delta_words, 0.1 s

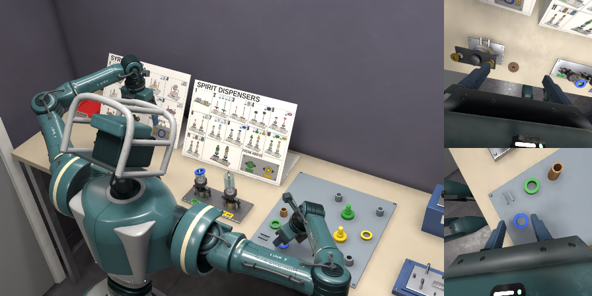R 101 1244 1099, -33 87 38, 76 1 65, 53. L -361 1054 1522, 0 100 0, 85 0 -53, 110. Base. Camera 2175, -5 62 78, 100 7 0

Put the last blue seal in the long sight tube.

R down 4 away 2 L right 0
